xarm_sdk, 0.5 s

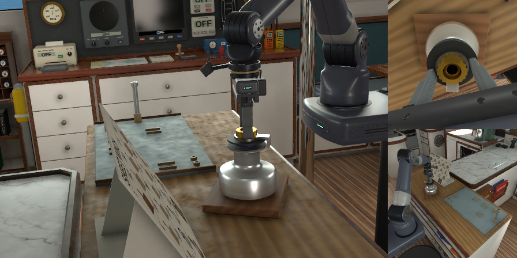R 477 347 1030, 0 0 -100, -18 -98 0, 57. Base. Camera 770 1362 1368, -16 -94 -30, -98 19 -6
arm.set_servo_cartesian([476.9, 346.8, 1030.4, 179.9, 0.1, -10.2])
arm.set_gripper_position(444)
base.move(0.0, 0.0, 0.0)

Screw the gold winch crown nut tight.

arm.set_servo_cartesian([476.5, 346.9, 1030.5, 180.1, 0.0, 46.8])
arm.set_gripper_position(135)
base.move(0.0, 0.1, 0.0)
